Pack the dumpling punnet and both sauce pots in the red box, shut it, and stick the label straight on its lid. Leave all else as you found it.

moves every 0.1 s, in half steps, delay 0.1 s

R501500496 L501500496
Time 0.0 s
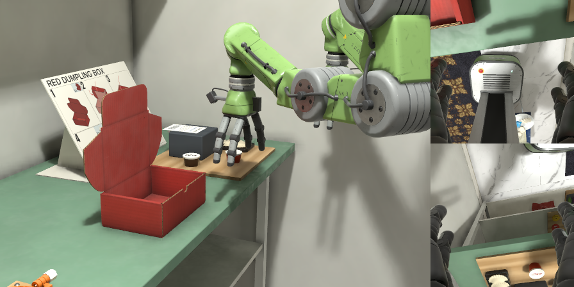C516 R581590620500600500447500415126t518426647i518574647m482574647r482426647e610555551 L514597559500600500553500585126t518574647i518426647m482426647r482574647e547551488

R501500496 L503500497
hold
hold
L499502494
R501500494
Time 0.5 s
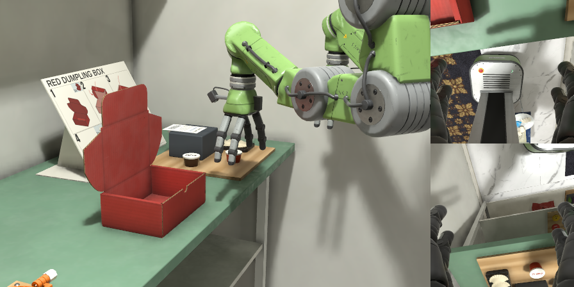C516 R581590620500600500447500415126t518426647i518574647m482574647r482426647e610555551 L514596560500600500553500585126t518574647i518426647m482426647r482574647e547550489

Lt500499500i500501500m500501500r500499500
R489502495500492500500t500506500i500494500m500494500r500506500 L491498484502492498500t500494500i500506500m500506500r500494500
R473502494502480500500t500512500i500489500m500489500r500511500 L479492464503480497500t500488500i500512500m500512500r500488500
R454502494502466500500t500511500i500489500m500489500r500511500 L462486440502468492500t500489500i500512500m500512500r500488500
R440500492500456500500t500509499i500489499m500489499r500511499 L449482420502456490500t500491500i500511500m500511500r500489500e485500484
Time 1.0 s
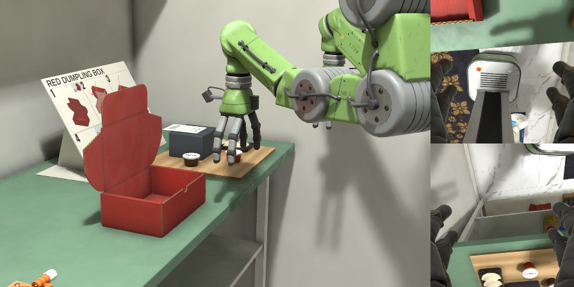C516 R576590620500600500459500409111t518437647i518564647m482564647r482436647e609555553 L510594553502600501541498591110t518563647i518437647m482437647r482563647e546550484

R432500493500448500500t500506500i500489500m500489500r500511500 L443480411503448488500t500494500i500511500m500511500r500489500e482506481
R430500494502446500500t500505500i500489500m500489500r500511500 L439478408501446486500t500495500i500511500m500511500r500489500e482500481
R428502494502446500500t500506500i500488500m500488500r500512500e466504539 L439478408501446486500t500495500i500511500m500511500r500489500e482488481
R428502494500446502500t500507500i500489500m500489500r500511500e464504539 L440478406501446488500t500493500i500511500m500511500r500489500e482484479
R430502494500446502500t500508500i500489500m500489500r500511500 L440478406501446488500t500492500i500511500m500511500r500489500e482484481
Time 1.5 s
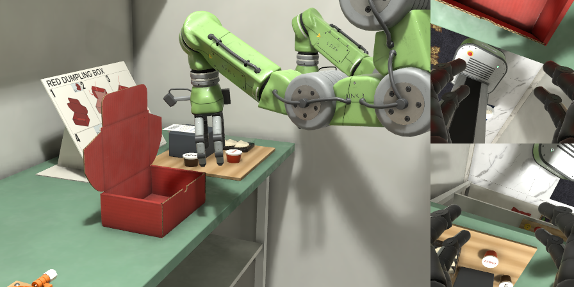C516 R559590619501600500502500400088t518445647i518549647m482549647r482451647e602553558 L496589533511599507499493600088t518555647i518451647m482451647r482549647e543551477

R431502494502446502500t500508500i500488500m500488500r500512500 L451484427502458490500t500491500i500511500m500511500r500489500
R448502494502458502500t500508500i500495500m500495500r500505500 L474494463501478496500t500491500i500512500m500512500r500488500
R476500497t500509500i500495500m500495500r500505500 Lt500491500i500512500m500512500r500488500
R497500497t500509500i500497500m500497500r500503500 Lt500492500i500512500m500512500r500488500
Rt500499500i500499500m500499500r500501500 Lt500490500i500511500m500511500r500489500
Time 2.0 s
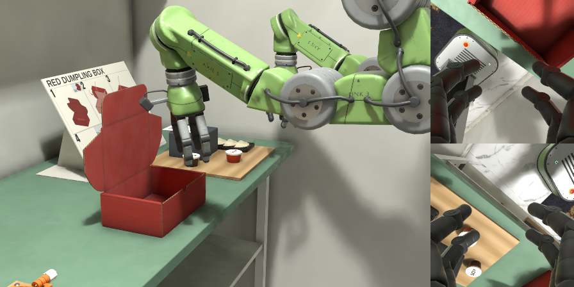C516 R546590619500600500535500406064t518458647i518538647m482538647r482462647e595552562 L488586521514598512474492596058t518542647i518468647m482468647r482532647e540549472

R503500497500500500500t500506499i500487498m500487498r500513498 Lt500488500i500506500m500506500r500494500
Rt500503500i500499500m500499500r500501500 Lt500488500i500504500m500504500r500496500
R499500496t500505500 L499504496t500498499i500503499m500503499r500497499
Rt500502501 L499504494t500494498i500512497m500512497r500488497
Rt500502500i500502500m500502500r500498500 Lt500496500i500501500m500501500r500499500
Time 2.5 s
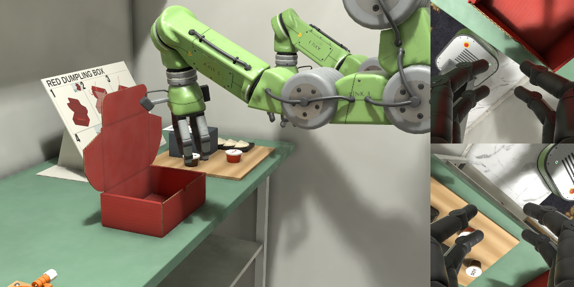C516 R546590619500600500535500406054t518464647i518534647m482534647r482466647e595552563 L488586521514598511474493596036t518529647i518477647m482477647r482523646e540549472

Rt500501500 L501502496t500495500i500505499m500505499r500495499
Lt500490497i500510496m500510496r500490496
Lt500499501i500496501m500496501r500504501
L499500496t500500501
R501490496e499494514 L499490496e499484512
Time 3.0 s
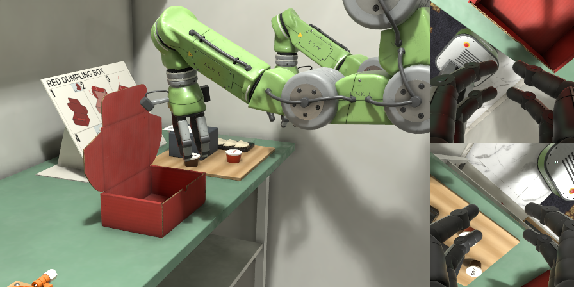C516 R546590619500600500535500406054t518465647i518535647m482535647r482465647e595552562 L488586521514598511474493596021t518521646i518484645m482484645r482516645e540550472

R501472496e499476514 L501474496t500501500e499468512
R501454496e499460514 L501458496e499454512
R501448494e499452514 L501450496e497446512
R501446496e499450514 L501448496e497446514
R501454496e499454514 L501454496e497450512
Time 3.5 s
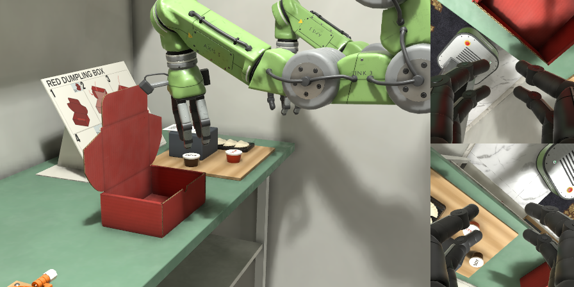C516 R546580619500600500534500406054t518465647i518535647m482535647r482465647e595544563 L488576521514598511474493596030t518523646i518477647m482477647r482523647e540541472

R499466496e499464512 L499466496e499460512
R499484496e501482513 L499484496e499478512
hold
R501500496 L500502498
hold
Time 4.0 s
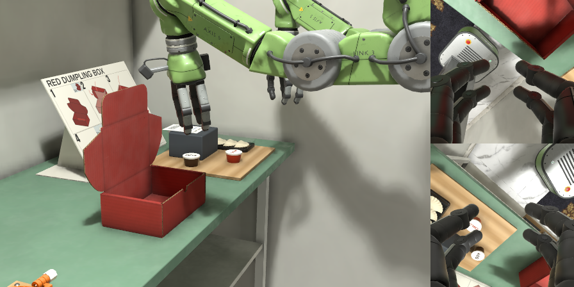C516 R546575619500600500535500406054t518465647i518535647m482535647r482465647e595537562 L488570521514598511474493596030t518523646i518477647m482477647r482523647e540534472

hold
hold
B506498506
B517495518
B530491532
B539489542
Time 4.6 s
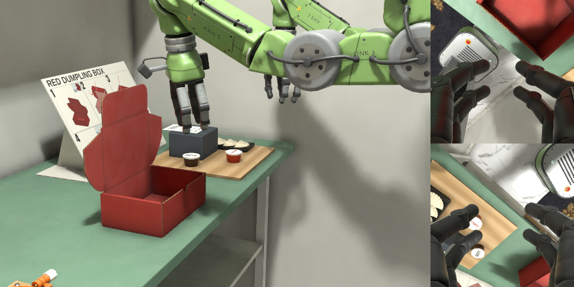C516 R542574619499600500537500407054t518465647i518535647m482535647r482465647e591536565 L487570520513598512472492596030t518523646i518477647m482477647r482523647e539534473

B541489544
B536491539
B525494527
B511498513
hold
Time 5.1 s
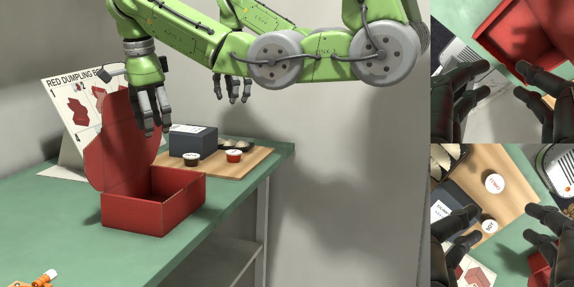C516 R509576625501600499549499413054t518465647i518535647m482535647r482465647e569536576 L467572520513598513459493591030t518523646i518477647m482477647r482523647e529533478

hold
hold
hold
hold
hold
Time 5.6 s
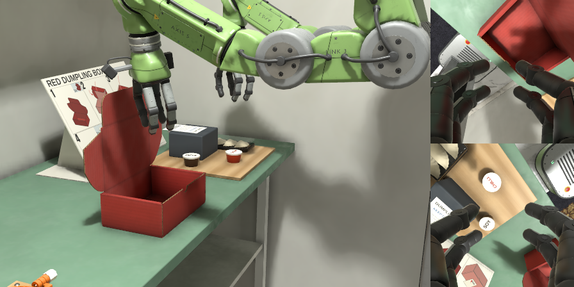C516 R511574623499600500549500413054t518465647i518535647m482535647r482465647e567536576 L470570517511598513459492591030t518523646i518477647m482477647r482523647e529533478

hold
L509498490500500500500
hold
hold
R484516496500490500500 L488508479502488498500
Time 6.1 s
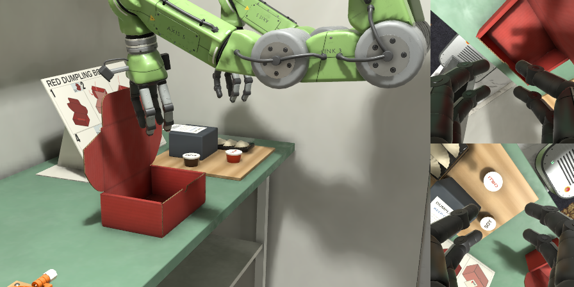C516 R510574623500600500549500413054t518465647i518535647m482535647r482465647e568536576 L469570517512598513459493591030t518523646i518477647m482477647r482523647e528533477

R469532493500478500500 L476510453503474495500
R456546488500466500500 L468510427504462491500
R446554485502458500500 L463510409505454489500
R442562485502452500500 L461514401503448488500
R440564484502452502500 L459514400503448488500
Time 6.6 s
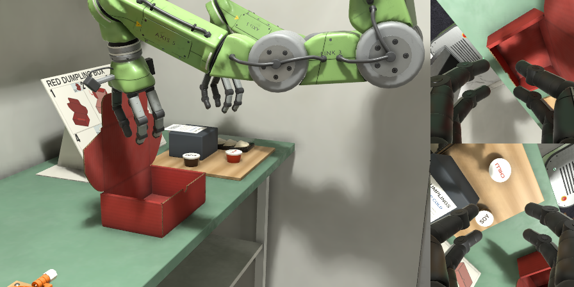C516 R501583622501600500567499426054t518465647i518535647m482535647r482465647e562541577 L462572505513597519437494577030t518523646i518477647m482477647r482523647e526534473

R444560485502454502500 L460514405502450490500
R449554488502458502500 L462514413502454492500
R461542491502468502500 L471510432502464492500
R473528492502478502500 L480506452501474494500
R487514493 L492504473500486498500
